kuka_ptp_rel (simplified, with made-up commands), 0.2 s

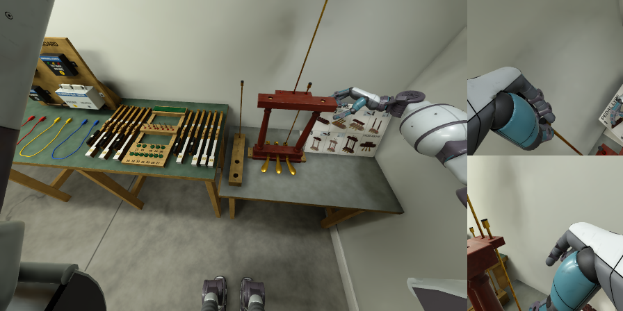R joints 67 55 -48 54 140 -64 -36, 802 -454 317, -6 79 -61, 92 29 28, 47, tips 22 12 153, 21 104 154, 9 54 93. L joints 135 3 -98 66 93 -62 38, 805 -249 721, 9 -4 -99, -87 48 -10, 0, tips 22 -47 153, 34 -69 155, 9 -67 154. Torso joints 523. Base. Camera 156 2 788, 59 2 -81, 3 -100 0

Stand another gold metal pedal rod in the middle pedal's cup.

R: PTP_REL {A1 -0.25, A2 -0.15, A3 -0.06, A4 -0.29, A5 0.04, A6 -0.06, A7 -0.20}
R: GRIP(47.5)
L: PTP_REL {A1 -1.90, A2 0.94, A3 -1.27, A4 2.87, A5 -1.89, A6 2.25, A7 2.26}
L: GRIP(0.0)
SET_torso({t1 1.6})
